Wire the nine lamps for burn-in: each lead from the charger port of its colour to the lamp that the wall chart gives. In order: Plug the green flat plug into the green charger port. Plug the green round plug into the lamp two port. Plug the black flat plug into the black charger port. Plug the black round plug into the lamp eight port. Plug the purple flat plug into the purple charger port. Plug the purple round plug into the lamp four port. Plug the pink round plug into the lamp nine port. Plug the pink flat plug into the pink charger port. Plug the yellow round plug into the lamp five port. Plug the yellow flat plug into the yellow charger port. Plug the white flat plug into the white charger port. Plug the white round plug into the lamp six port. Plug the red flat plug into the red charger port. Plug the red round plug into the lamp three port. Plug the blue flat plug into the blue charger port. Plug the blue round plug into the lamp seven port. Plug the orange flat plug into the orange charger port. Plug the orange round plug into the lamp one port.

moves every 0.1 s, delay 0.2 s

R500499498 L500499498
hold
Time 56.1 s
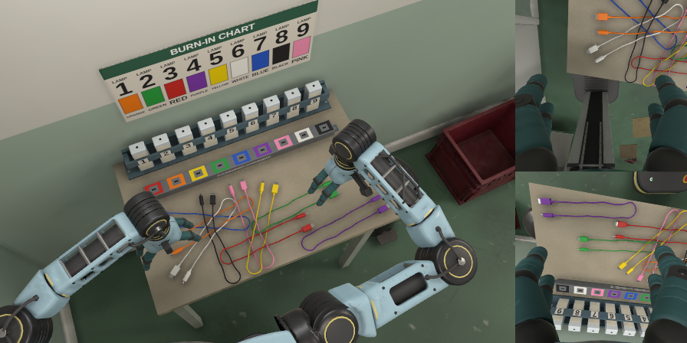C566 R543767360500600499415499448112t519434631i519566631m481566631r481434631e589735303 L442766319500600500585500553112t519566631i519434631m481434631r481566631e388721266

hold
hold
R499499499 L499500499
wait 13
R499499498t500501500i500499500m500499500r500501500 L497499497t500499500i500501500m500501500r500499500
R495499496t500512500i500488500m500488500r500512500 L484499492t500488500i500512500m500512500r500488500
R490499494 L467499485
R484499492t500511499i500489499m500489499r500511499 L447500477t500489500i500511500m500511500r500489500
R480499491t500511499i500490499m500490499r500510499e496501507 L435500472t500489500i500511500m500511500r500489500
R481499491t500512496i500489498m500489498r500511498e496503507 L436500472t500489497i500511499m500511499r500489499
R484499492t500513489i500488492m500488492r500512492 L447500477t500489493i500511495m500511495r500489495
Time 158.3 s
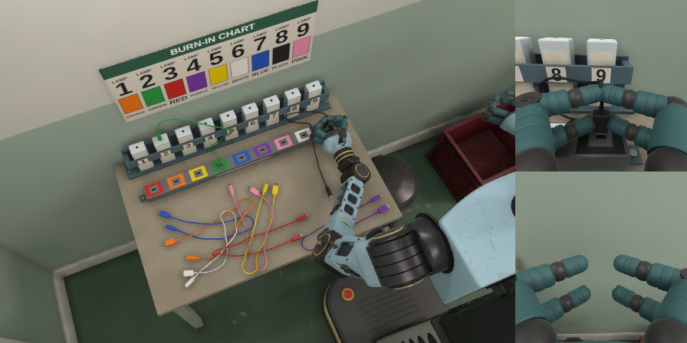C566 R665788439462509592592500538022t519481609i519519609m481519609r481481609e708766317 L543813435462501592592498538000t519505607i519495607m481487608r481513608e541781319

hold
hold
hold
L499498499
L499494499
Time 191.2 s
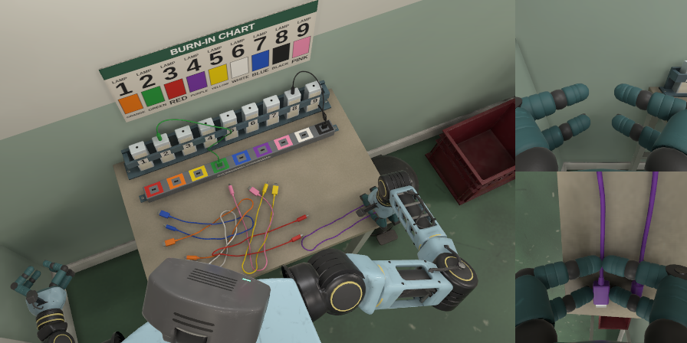C566 R581834364500600500452500587000t519494609i519508609m481515609r481485609e593746296 L359788313462509592593500538022t519519609i519481609m481481609r481519609e357722223

Rt500503497i500494496m500494497r500506497
Rt500505495i500491493m500490494r500510494
Rt500506495i500490493m500490494r500510494
R500498499t500506496
R500493499
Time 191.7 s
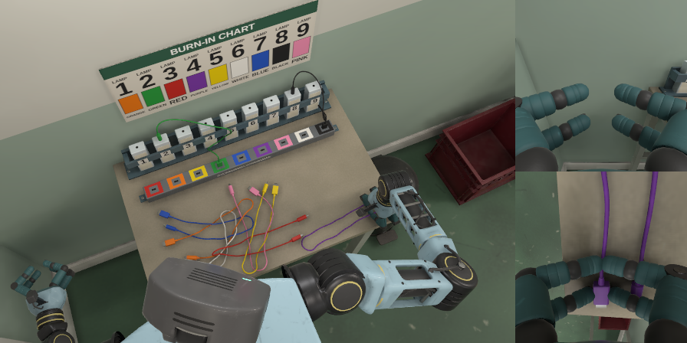C566 R581834364500600500452500588000t519495608i519508608m481514608r481486608e593746296 L359788313462509592593500538022t519519609i519481609m481481609r481519609e357722223

R500486500
R500481500
R500484499
hold
hold
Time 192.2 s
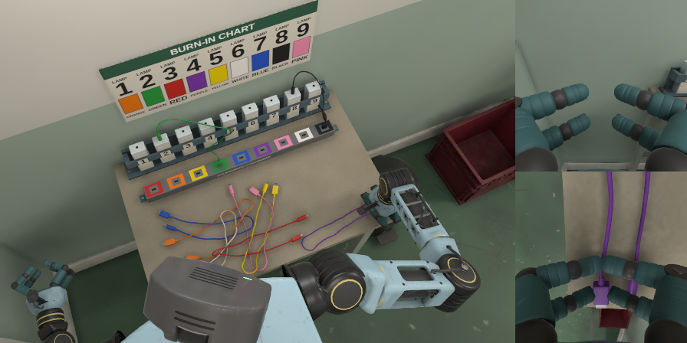C566 R581830364500600500452500588000t519495608i519507608m481514608r481486608e593745295 L359788314462509592593500538022t519519609i519481609m481481609r481519609e357722223

hold
hold
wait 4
R500491500t500507495i500488492m500489493r500511493
R499481500t500512490i500482484m500482486r500518486
R498464501499504504500t500514487i500479479m500479481r500521481e500500491
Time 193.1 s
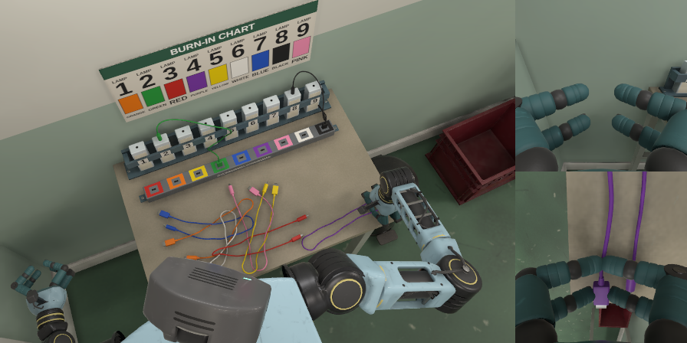C566 R581829364500600500452500588000t519495608i519507608m481514608r481486608e593744294 L359788314462509592593500538022t519519609i519481609m481481609r481519609e357722223

R496450501497508508500t500514486m500479480r500521480e498505490
R493437502495513514500i500480479
R490430504494516518500
R486426505494519522500
R484425506494520525500e501498506
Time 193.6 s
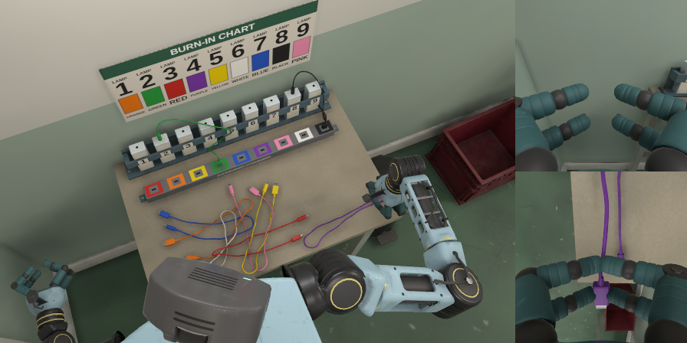C566 R580811365490599498460498592000t519495608i519506608m481513608r481487608e593745291 L359788313462509592593500538022t519519609i519481609m481481609r481519609e357722223

R483426506495521527500e501498507
R482426506496521528500e500499507
R482427506497521529500e498504506
R482427505498521529500e499502503
R483427505500521529500e499503501
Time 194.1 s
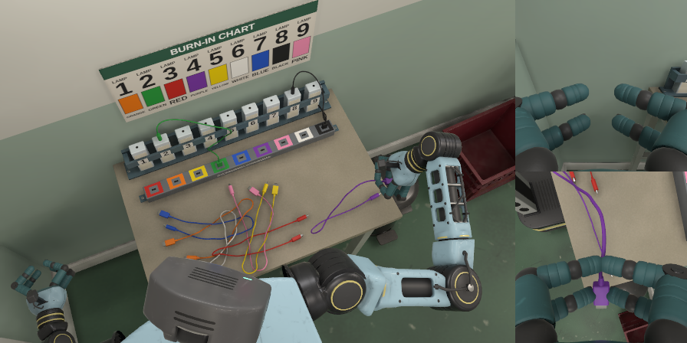C566 R572781367456590499489495599000t519495608i519506608m481513608r481487608e593745292 L359788314462509592593500538022t519519609i519481609m481481609r481519609e357722223

R483426505501520529500e498505501
R484425504502519529500e496508501
R485425503503518528500e496508503
R487427503504516525500e496507503
R489431502504514522500e498504505
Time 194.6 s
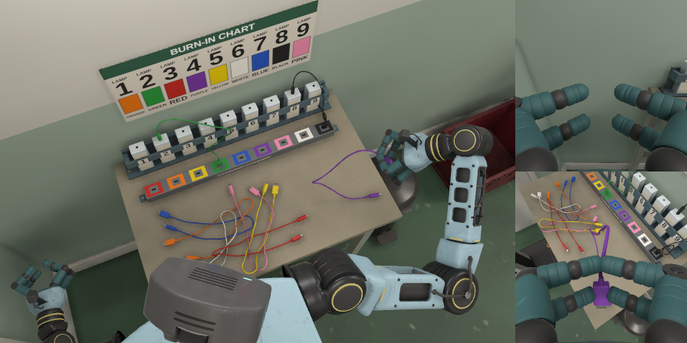C566 R565750370428567517520497598000t519495608i519506608m481513608r481487608e592747293 L359788313462509592593500538022t519519609i519481609m481481609r481519609e356722223

R491437501504512519500e499501506
R494444500504509516500
R496453500504507512500
R497461499503505509500
R498471500502504506500
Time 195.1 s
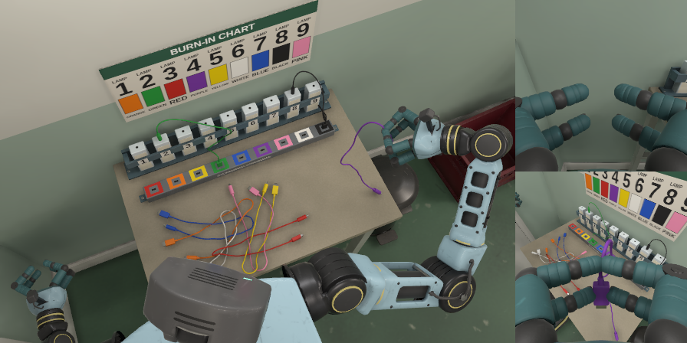C566 R561724372417545534538499593000t519495608i519506608m481513608r481487608e592748295 L359788313462509592593500538022t519519609i519481609m481481609r481519609e357722223

R499480499501502504500
R500488499501501503500
hold
hold
hold
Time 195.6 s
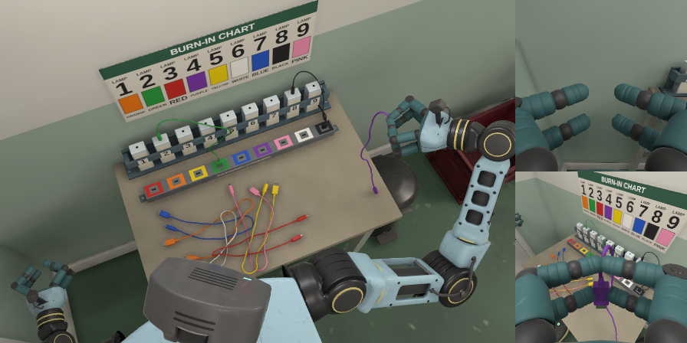C566 R560714372416538538541500591000t519495608i519506608m481513608r481487608e592746298 L359788314462509592593500538022t519519609i519481609m481481609r481519609e357722223

hold
hold
hold
hold
hold
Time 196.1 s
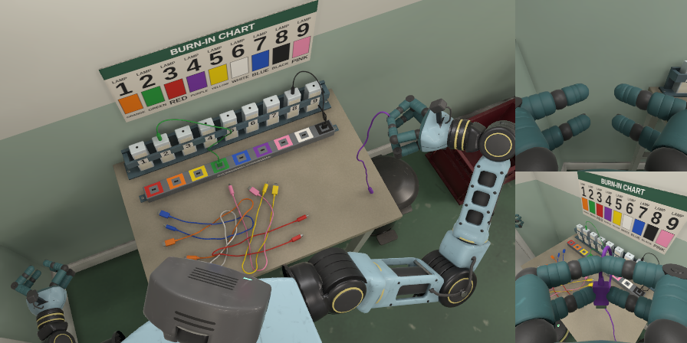C566 R560714372416537539542500591000t519495608i519506608m481513608r481487608e592746298 L359788314462509592593500538022t519519609i519481609m481481609r481519609e357722223

hold
R520497501500501500500
R541494504
R558486505500503500500
R560478505500504500500
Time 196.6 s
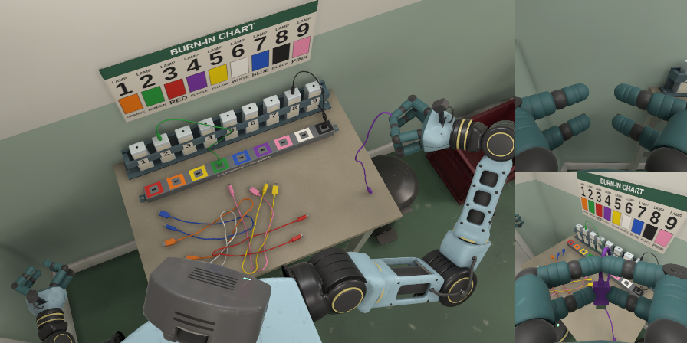C566 R563713372416537539542500591000t519495608i519506608m481513608r481487608e592746298 L359788313462509592593500538022t519519609i519481609m481481609r481519609e357722223

R539471502500506500500e507474512
R512467499500507499500
R490468496500508499500
R480470494501508499500
R479477494501509500500
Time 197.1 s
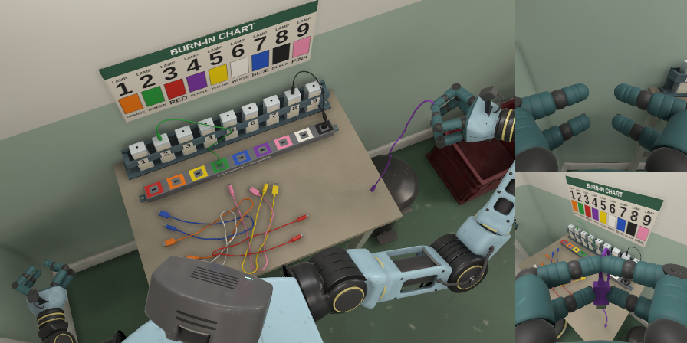C566 R580704374418537544548500588000t519495608i519506608m481513608r481487608e595737304 L359788314462509592593500538022t519519609i519481609m481481609r481519609e357722223

R479484494501509500500
R480494495500508501500
R480502495500507501500
R480511495500506501500
R478519495500506500500
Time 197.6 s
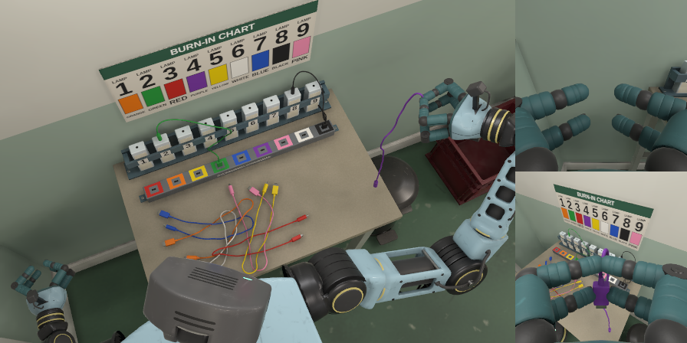C566 R571697372425538554558500581000t519495608i519506608m481513608r481487608e595738303 L359788314462509592593500538022t519519609i519481609m481481609r481519609e357722223

R474526494
R470531495500503500500e491526477
R472537499
R475543506501501501500
R472549516503502502500
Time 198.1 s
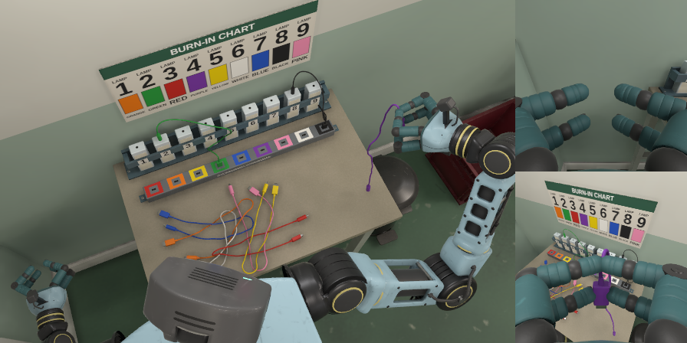C566 R561706371429538559564500577000t519495608i519506608m481513608r481487608e592747296 L359788314462509592593500538022t519519609i519481609m481481609r481519609e357722223

R466554526504504503500
R459555534505506503500
R456554539505507503500
R455553542506508503500e487515492
R456554543506509504500e489513497
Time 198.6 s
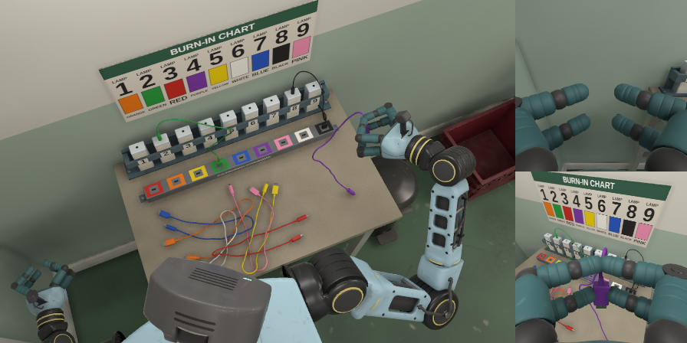C566 R548727380431533565568499573000t519495608i519506608m481513608r481487608e586758288 L359788313462509592593500538022t519519609i519481609m481481609r481519609e357722223

R458555543506510504500
R460557542507511504500
R462560541507512505500
R463562539507512505500
R463565536506512505500
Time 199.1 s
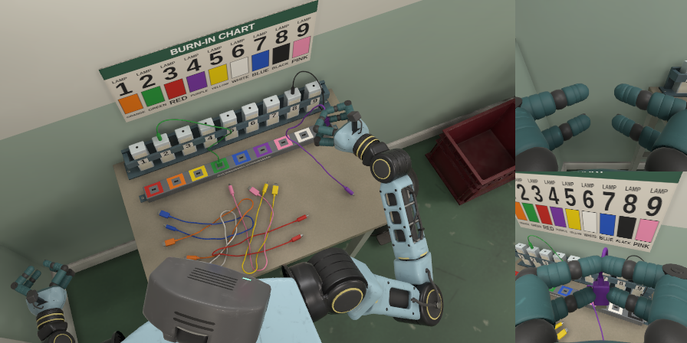C566 R530749399439523575577497564000t519495608i519506608m481513608r481487608e581764288 L359788313462509592593500538022t519519609i519481609m481481609r481519609e357722223

R463567532506512504500
R461570526506512504500
R459571520506512504500
R456571513505512504500
R455569507505511503500
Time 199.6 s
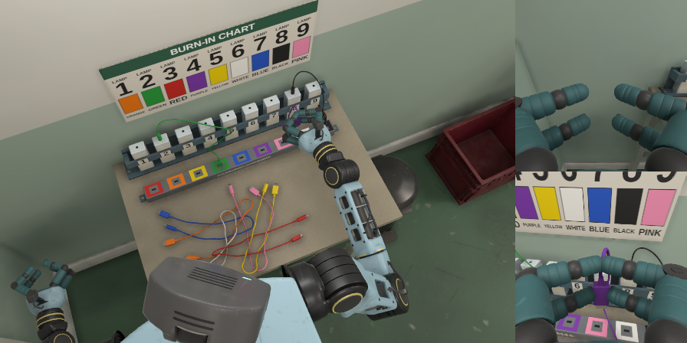C566 R516775413451512586587499549000t519495608i519506607m481513608r481487608e567776293 L359788314462509592593500538022t519519609i519481609m481481609r481519609e357722223

R455562500504508502500
R459553496502506501500
R468540494
R478527494
R487515496500500500500
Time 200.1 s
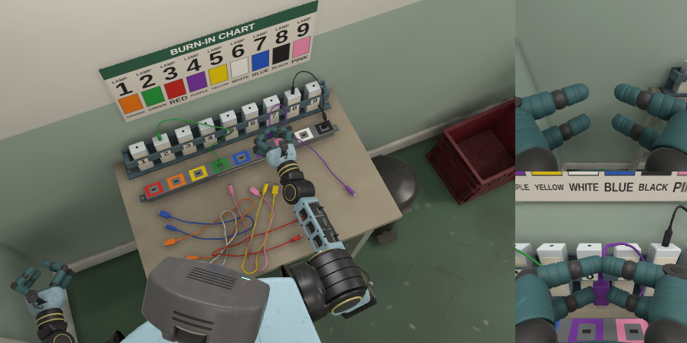C566 R498800416462504592593500538000t519495608i519506607m481513608r481487608e550783295 L359788314462509592593500538022t519519609i519481609m481481609r481519609e356722223

hold
hold
hold
hold
hold
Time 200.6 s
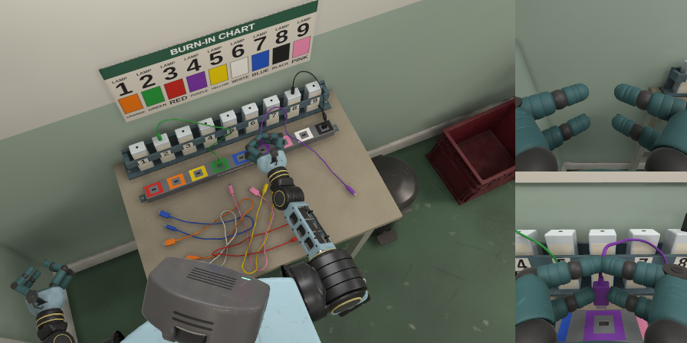C566 R494805415463504593593500537000t519495608i519506607m481513608r481487608e547784297 L359788313462509592593500538022t519519609i519481609m481481609r481519609e356722223

hold
hold
R502500499
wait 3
R501499500
R501500500
R502505500
R502511499501500500500
R502517499
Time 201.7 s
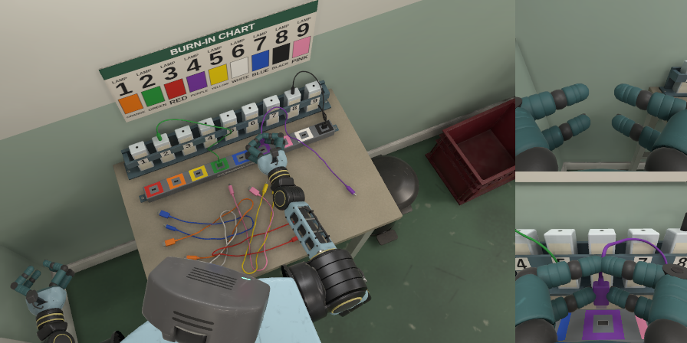C566 R494805415463504593593500537000t519495608i519506607m481513608r481487608e547784297 L359788313462509592593500538022t519519609i519481609m481481609r481519609e357722223

R503519499
R503517499
R502512500
R501507500500499500500
R500505500
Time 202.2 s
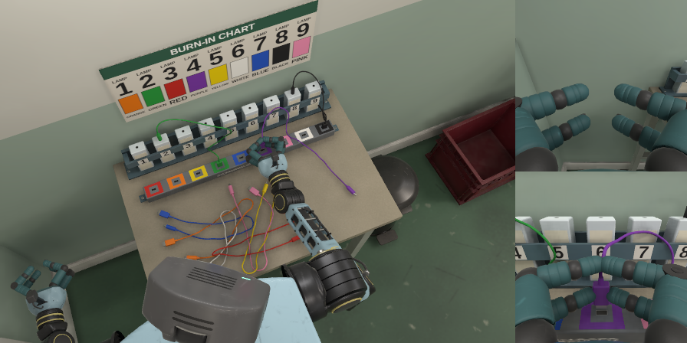C566 R494811415463503593593499537000t519495608i519506607m481513608r481487608e550782301 L359788314462509592593500538022t519519609i519481609m481481609r481519609e357722223

hold
R500502500
R501502500
R501503500
hold
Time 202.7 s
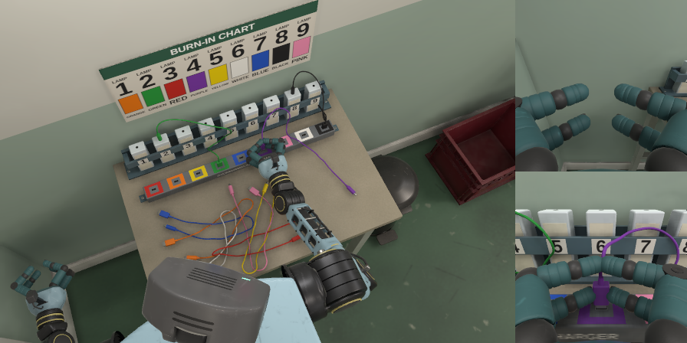C566 R494813415462503592592499538000t519495608i519506607m481513608r481487608e550782303 L359788313462509592593500538022t519519609i519481609m481481609r481519609e357722223

hold
hold
R501505499
R501508499
R501511499
R501511500
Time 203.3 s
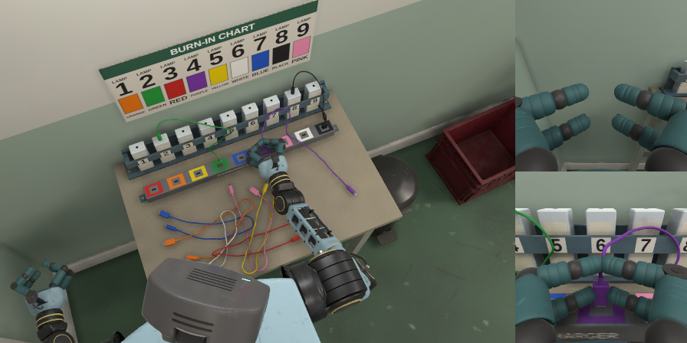C566 R494814415462503592593499538000t519495608i519506607m481513608r481487608e550782303 L359788313462509592593500538022t519519609i519481609m481481609r481519609e357722223

hold
R500507501
hold
hold
R500503499t500514487i500481481m500480481r500521481
R501500498500500500500t500508491i500487487m500484487r500516487
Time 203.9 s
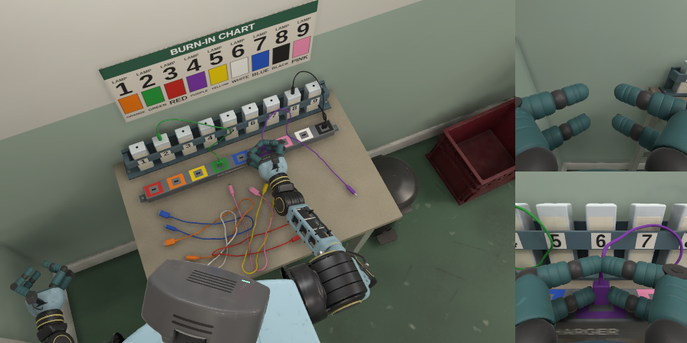C566 R494816415462503592593499538000t519495608i519506607m481513608r481487608e550781304 L359788313462509592593500538022t519519609i519481609m481481609r481519609e357722223

R501500497t500496498i500501497m500496496r500505496
R502500495t500487501i500512502m500505501r500495501
R503499492t500486501i500514502m500506501r500494501
R505498488t500488502m500506501r500494501
R508491483501500500500t500496501i500506501
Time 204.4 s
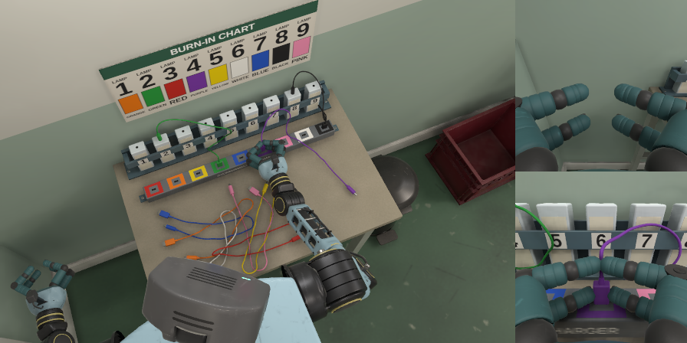C566 R494816414462504592592499538002t519491607i519508606m481515608r481486608e550782303 L359788314462509592593500538022t519519609i519481609m481481609r481519609e357722223

R513486476m500501500r500499500
R523477469502499500500t500501500
R533470463m500499500
R542465461502498499500
R547463460
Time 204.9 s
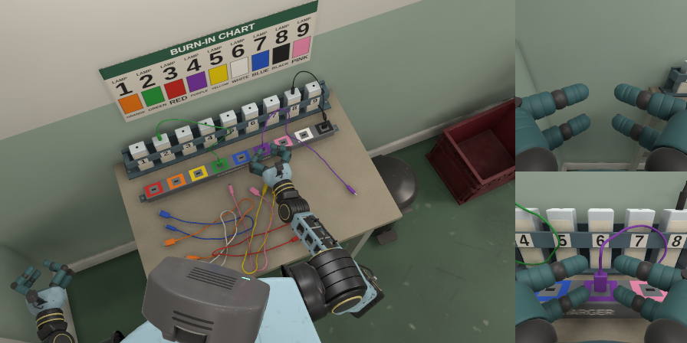C566 R498812407462504592592499538023t519481609i519519609m481520609r481480609e555781295 L359788314462509592593500538022t519519609i519481609m481481609r481519609e356722223

R548462462499499499500
R545462464498500500500
R539464468497501500500
R532468472497502501500
R524476479497502501500
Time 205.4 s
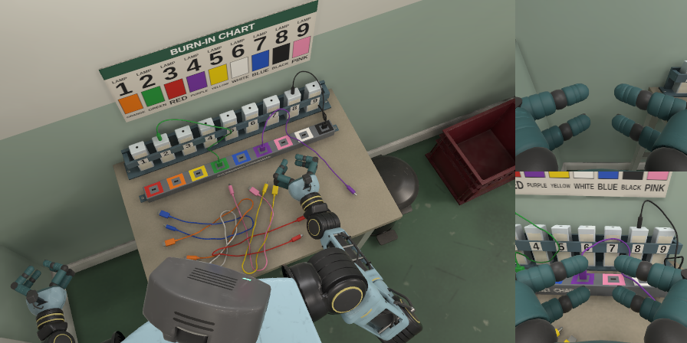C566 R517798391460505592592498540023t519481609i519519609m481519609r481480609e572771276 L359788313462509592593500538022t519519609i519481609m481481609r481519609e357722223

R517484485
R510491492
hold
hold
hold
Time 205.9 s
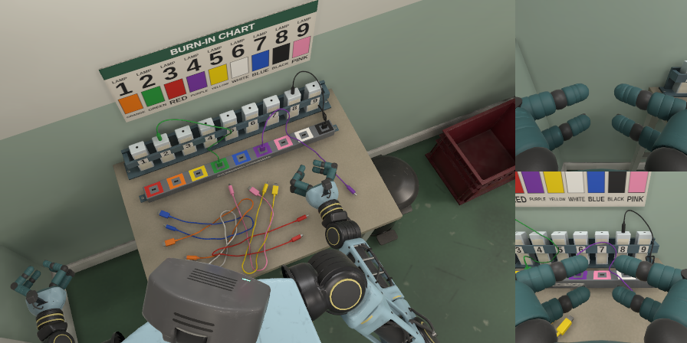C566 R526788383462509592592500538023t519481609i519519609m481519609r481480609e577761265 L359788313462509592593500538022t519519609i519481609m481481609r481519609e357722223

hold
hold
B500495500
B500487500
B500477500
B500468500
